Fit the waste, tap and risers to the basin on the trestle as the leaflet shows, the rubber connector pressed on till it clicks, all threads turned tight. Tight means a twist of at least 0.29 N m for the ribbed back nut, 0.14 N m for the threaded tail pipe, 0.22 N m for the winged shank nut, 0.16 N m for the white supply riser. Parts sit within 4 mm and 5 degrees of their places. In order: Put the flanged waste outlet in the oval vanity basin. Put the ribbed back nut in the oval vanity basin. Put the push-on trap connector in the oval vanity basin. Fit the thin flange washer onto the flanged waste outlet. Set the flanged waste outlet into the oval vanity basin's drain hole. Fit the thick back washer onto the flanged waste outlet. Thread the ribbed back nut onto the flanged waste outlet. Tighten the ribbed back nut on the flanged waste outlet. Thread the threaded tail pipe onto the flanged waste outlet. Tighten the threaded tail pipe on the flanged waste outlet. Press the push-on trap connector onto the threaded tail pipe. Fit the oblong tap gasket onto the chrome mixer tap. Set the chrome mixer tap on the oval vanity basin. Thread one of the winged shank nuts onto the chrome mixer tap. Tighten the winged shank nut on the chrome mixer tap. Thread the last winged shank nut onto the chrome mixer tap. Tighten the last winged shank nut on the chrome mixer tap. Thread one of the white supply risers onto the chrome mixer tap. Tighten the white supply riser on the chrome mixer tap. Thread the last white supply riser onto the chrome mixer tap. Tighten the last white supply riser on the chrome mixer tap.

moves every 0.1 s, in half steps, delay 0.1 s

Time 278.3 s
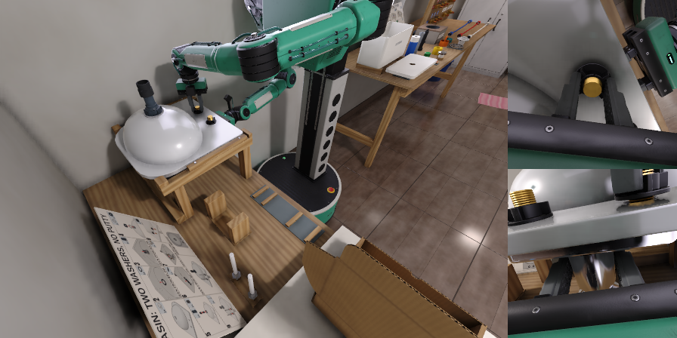C544 R439643457431486429429500570044e537642568 L435630470500600500600500494026e502558409

L504500501500612500500
L504500501500610500500e499496501
L504500501500610500500
L504500501500586500500
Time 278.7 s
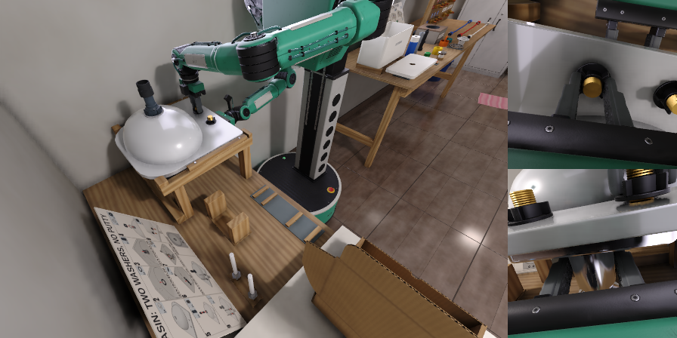C544 R439643457431486429429500570044e537642568 L434630470500600500561500421026e502557409

L504500501500542500500
hold
hold
L504500501500498500524
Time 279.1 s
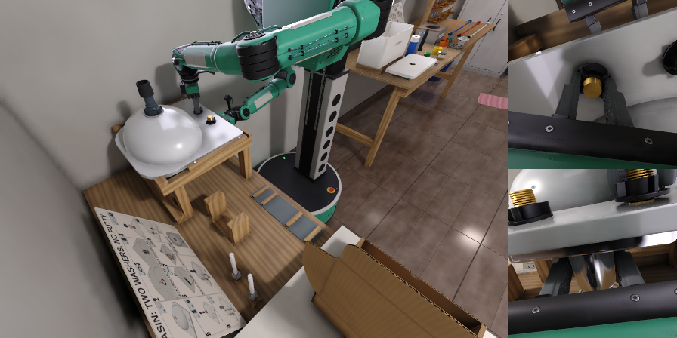C544 R439643457431486429429500570044e537642568 L434630470500600500525500403026e502557409

hold
hold
L503496500500500500500
L503496500500494500500
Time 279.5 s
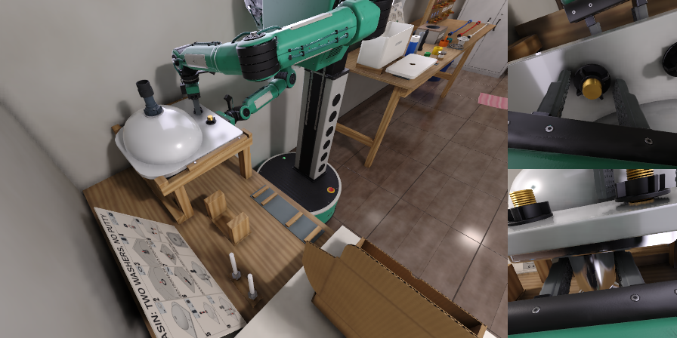C544 R439643457431486429429500570044e537642568 L435631470500600500526500403050e502557409

L503496500500456500500e499498501
L501498501500418500500
L501498501500402500500e499502501
L503498500500398500500
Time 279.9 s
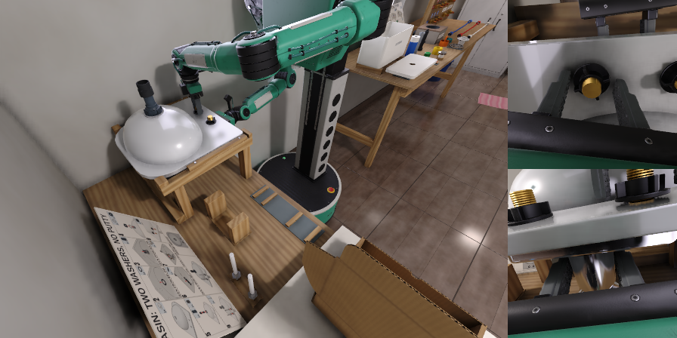C544 R439643457430486429429500570044e537642568 L435630470500600500555500417050e502557409

L503496500500398500500
L503496500500398500500e499500501
L503498500500398500500
L501498501499398501500
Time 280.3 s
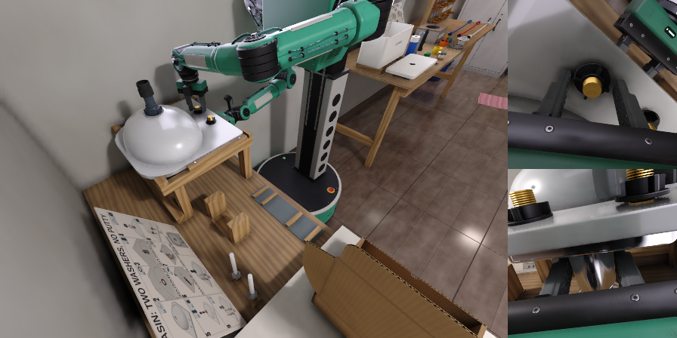C544 R439643457431486429429500570044e537643568 L435630470500600500598500481050e502558409

L503498500500400500500
L504498501500400500500e500504500
L503498500500398500500
L501498501500398500500
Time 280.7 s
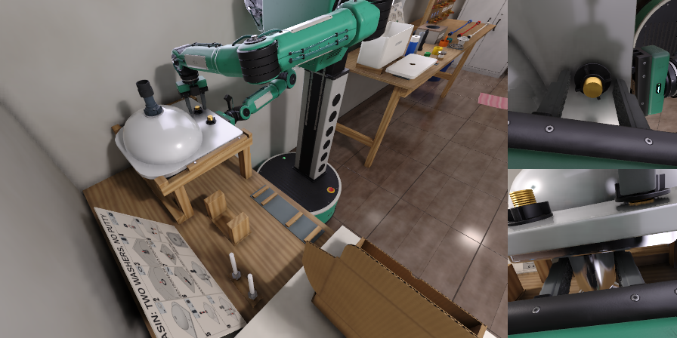C544 R439643457431486429429500570044e537643568 L435630470500600500588500547050e502559409

L503498500500398500500e501508501
L503498500500398500500
L503498500500400500500e500502500
L504500501500406500500
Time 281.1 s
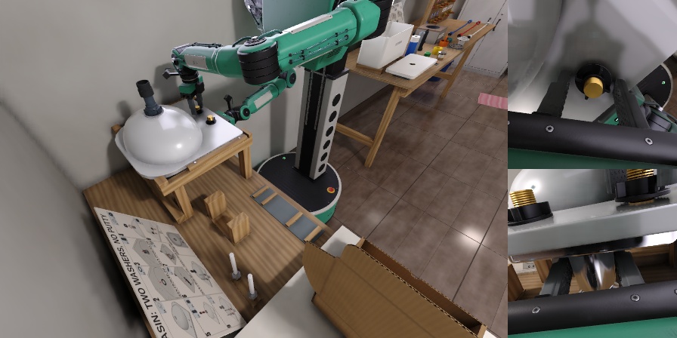C544 R439643457430486429429500570044e537642568 L434630470500600500519500598050e502560409

L503496503500442500500
hold
L501498501500498500500
hold
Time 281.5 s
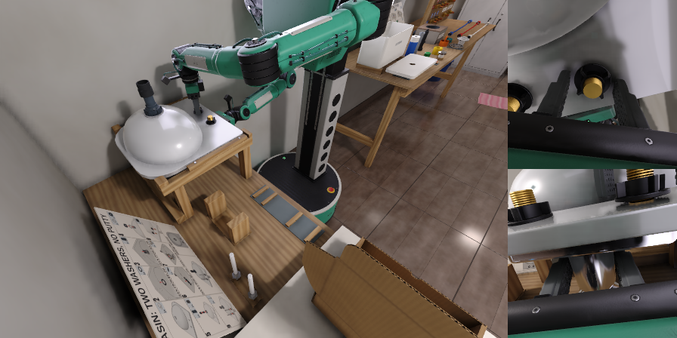C544 R439643457431486429429500570044e537642568 L434630470500600500475500597050e502561409

L503498500500500500470
hold
hold
hold
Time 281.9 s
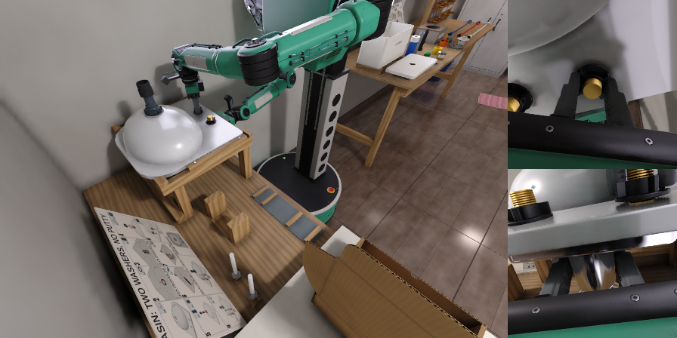C544 R439643457431486429429500570044e537642568 L434630470500600500474500597026e502561409

L503498500500508500500
L503498500500548500500
L503498500500590500500e500494500
L503498500500608500500
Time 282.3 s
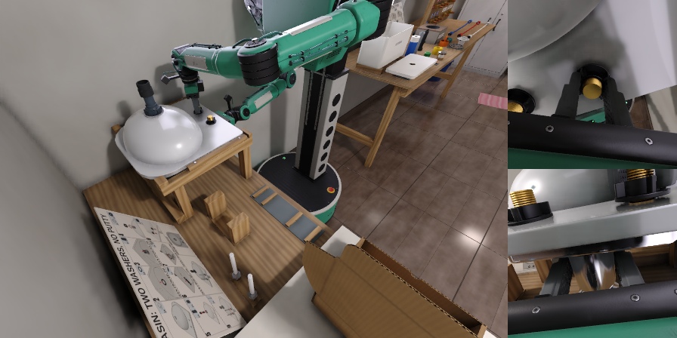C544 R439643457431486429429500570044e537642568 L434630470500600500490500600026e502561409

L503498500500612500500e501494499
L503498500500612500500
L503498500500610500500e501494499
L503498500501610501500
